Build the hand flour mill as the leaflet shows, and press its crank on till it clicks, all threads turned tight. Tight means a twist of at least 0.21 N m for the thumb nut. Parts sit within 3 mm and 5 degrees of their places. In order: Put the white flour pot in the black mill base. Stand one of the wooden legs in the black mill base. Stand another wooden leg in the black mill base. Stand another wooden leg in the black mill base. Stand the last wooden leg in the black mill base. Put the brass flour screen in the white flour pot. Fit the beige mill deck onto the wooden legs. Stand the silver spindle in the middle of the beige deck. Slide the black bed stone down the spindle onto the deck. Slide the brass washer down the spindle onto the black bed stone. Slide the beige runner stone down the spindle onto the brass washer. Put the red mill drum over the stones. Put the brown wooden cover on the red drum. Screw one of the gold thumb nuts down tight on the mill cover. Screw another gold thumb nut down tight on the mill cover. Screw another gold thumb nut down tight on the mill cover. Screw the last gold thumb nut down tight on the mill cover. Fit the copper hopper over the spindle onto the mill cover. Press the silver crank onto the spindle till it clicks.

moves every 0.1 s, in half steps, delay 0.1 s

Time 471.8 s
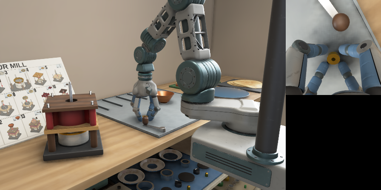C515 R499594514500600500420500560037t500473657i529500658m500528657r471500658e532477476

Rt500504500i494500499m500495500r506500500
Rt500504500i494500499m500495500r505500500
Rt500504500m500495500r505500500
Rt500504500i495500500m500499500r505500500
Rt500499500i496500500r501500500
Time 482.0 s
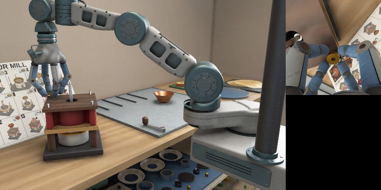C515 R419554466500600500432500573034t500474657i526500657m500526658r474500658e489503453

R500500500500378500500e502492506
R500500502500380500500
R500500500500380498500e499496508
R500498500500378498500e502498506
R500500498498378500500e503492508
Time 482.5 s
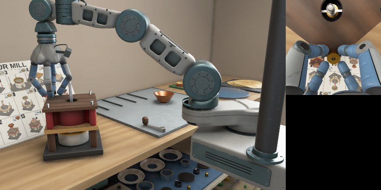C515 R419554466500600500405500470034t500474657i526500657m500526658r474500658e489501456

R500500500500378500500
R502498502500380500500e503496514
R502500502500380500500
R500500496500378500500e501496508
R500500502500380500500
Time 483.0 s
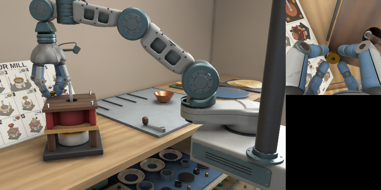C515 R419554466500600501486501401034t500474657i526500657m500526658r474500658e490500459

R502500500500380500500e503498510
R500500500500380500500t500505500i496500501m500494500r505500500
R500500500500378500500
R500498502500394500500t500505500i496500500m500494500r505500500
R502500500498478500500t500505500i494500500r506500500e503492484
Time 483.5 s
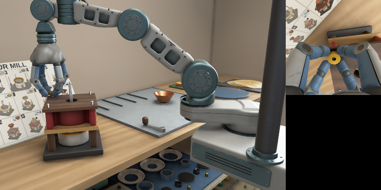C515 R419554466500600501587501451025t500478657i523500658m500522658r478500658e490500463

R500500500498570500500t500505500i499500500m500499499r506500500
R500500500500614500500t500502499i496500498m500494497r505500498
R500500500500624500500t500507495i489500494m500488494r510500494
R502500500500624500500t500511493i481500490m500481491r516500490
R502500500500622500500t500512494i481500490m500481491r517500491
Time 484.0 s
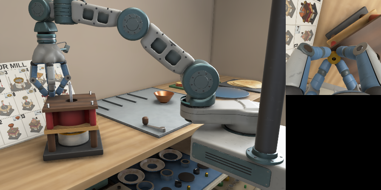C515 R419554466500600500527500404022t500480657i522500657m500521657r481500657e490500458

R502498500500622500500t500511495r516500492
R502498498502622498500
R502498498502620498500
R500498498500620498500e499504490
R500498498500622500500e496512478
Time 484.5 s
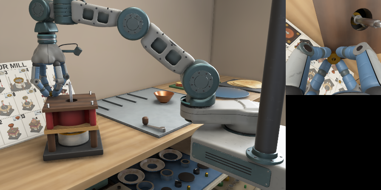C515 R419555466500600500425500434021t500480657i521500657m500520657r481500657e490500457

R500498498502622500500
R500498498500622500500e495510490
R498498498500622500500e493516487
R498498498500622500500
R498498498500620500500e494510494
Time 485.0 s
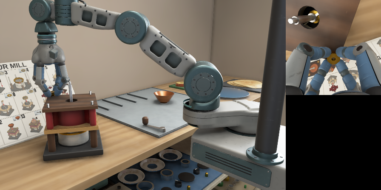C515 R419555466500600500408500540021t500480657i520500657m500520657r481500657e489502454

R498498498500620500500
R498498498500622500500e496512494
R498498500500622500500
R498498500500622500500e496512496
R498498500500622502500
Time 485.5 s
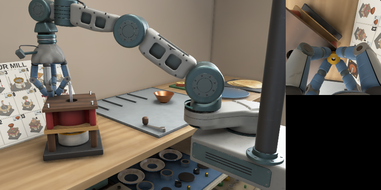C515 R419555466501600500496500600021t500480657i521500657m500520657r481500657e488505453

R498498500502622502500e496510494
R498498500502622500500i482499491m501483492r516499491
R498498500500622500500t500508496i487499494m501487494r512499494
R498498502500622502500t500503499i495500498m500495498r504500498
R498498502500612502500t500499500i501500500m500501500r499500500
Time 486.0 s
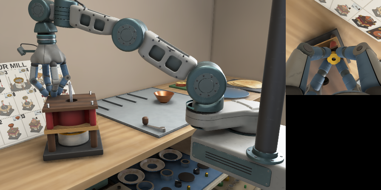C515 R419555466500600500588500547021t500480657i521500657m500520658r481500657e487508451

R500498502500572500500t500497500i503500500m500503500r497500500e496508502
Rt500495500i504500500m500504500r496500500
R500500500
Rt500498500i502500500r498500500
Rt500499500m500502500r497500500
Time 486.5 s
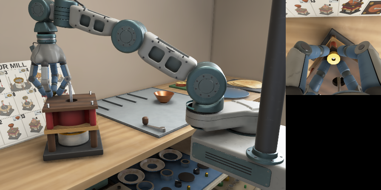C515 R419555466500600500600500506031t500475657i525500657m500525658r477500657e487509451

R500500500500500500500t500499500i501500500
R500500502500474500500
R500500502500426500500
R500500500500392500500e504494500
R500500500500380500500t500499500
R500500498500378500500e504492500
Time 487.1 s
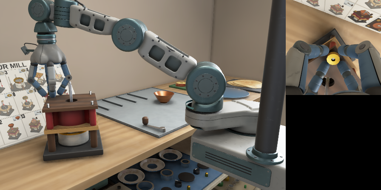C515 R419555466500600500587500550033t500474657i526500657m500526658r474500657e487508452

R502500502500378500500
R502500502498378500500e504492502
R500498500498378500500
R500500498500380500500
R500498500500380500500e504490504
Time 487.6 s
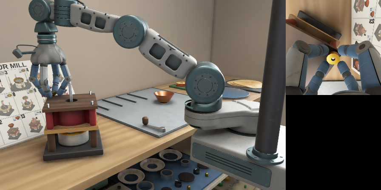C515 R419555466500600500492500600034t500473657i526500657m500526658r474500657e488505452

R502498500500378500500
R500500500500378500500e502492506
R500500502500378500500
R500500500500380500500e502494506
R500500502500380500500
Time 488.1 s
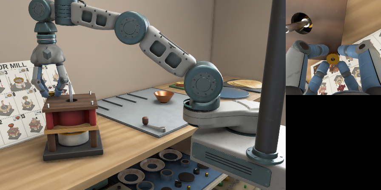C515 R419555466500600500407500536034t500473657i526500657m500526658r474500657e489502454

R500500498500380500500e502494506
R500500502500378500500
R502500500500378500500e503492510
R502498500500380498500e503494508
R500500498500380498500
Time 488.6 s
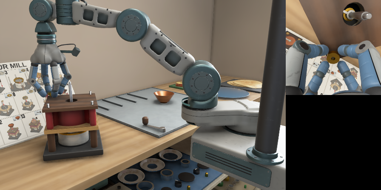C515 R419555466500600500427500431034t500473657i526500657m500526658r474500657e490501457

R500500500500378500500e503496516
R500502504498378500500
R502498500500380500500e505496510
R500498500500380500500
R500500498500380500500t500504500i495500500m500494499r505500500e502498506
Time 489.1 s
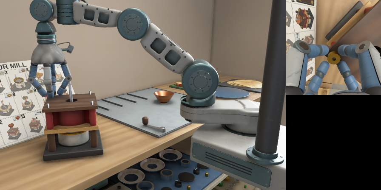C515 R419555466500600500531500405034t500473657i526500657m500526658r474500657e490500461

R502500502500378500500e504496502
R502500500500432500500i495500500m500494500r505500500
R500498500500528500500t500504500i495500500m500495500r505500500
R498500500498598500500t500504500i499500500m500501500r505500500
R498500500500620500500t500504501r501500500
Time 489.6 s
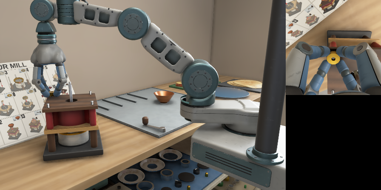C515 R419555466500600500581500441025t500478657i521500658m500521658r478500658e490500461

R498500500500622500500t500501499i495500498m500494498r505500498
R500500500500622500500t500506497i486500494m500487495r511500495
R502502498500620500500t500509494i479500490m500479491r517500491
R502502500502620500500t500511494i478500489m500480490r518500490
R500500500502622498500i479500489
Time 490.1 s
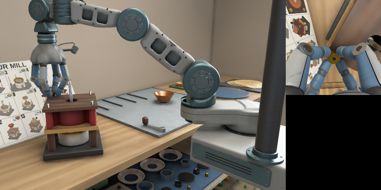C515 R419555466500600499482499402022t500480657i521500658m500520658r481500658e489500457

R500500500500622498500t500510495r517500491e500506494
R500500498500620498500i480500490
R500500498502622500500m501481490e499508488
R500500500500620500500
R500500498500622500500e497508490
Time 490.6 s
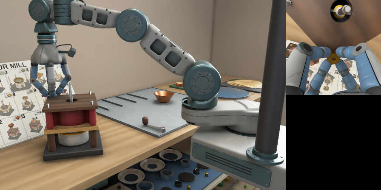C515 R419555466500600500404500473021t500480656i520500658m500520657r481500657e489501455

R500500498500622500500e497508492
R500500498500620500500e497510492
R498500498500620500500e492512493
R498500500500622500500e494512496
R498500500500622500500i480500489m501481490
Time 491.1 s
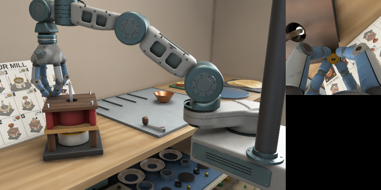C515 R419555466500600500434500575021t500480656i520500658m500520657r481500657e489503453

R498500500500622500500m501482490e496510496
R498500500500622500500m501481490
R498500500500622500500m501482491e496512496
R498500500500620500500m502481490
R498500500500622500500m502481491e496512496
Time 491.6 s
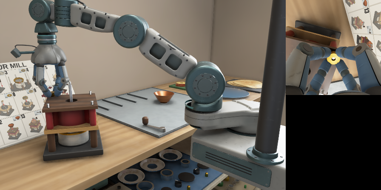C515 R419555466500600500540500592021t500480656i520500658m500520657r481500657e488506452

R498500500500622500500t500505498i490500496m501490496r509500496
R498500500500622500500t500499500i499500500m500499500r499500500e496512498
R498500500500568500500t500498500i502500500m500502500r498500500
R500500500500472500500t500496500i504500500m500504500r496500500
R500500500500404500500t500496500m500503499
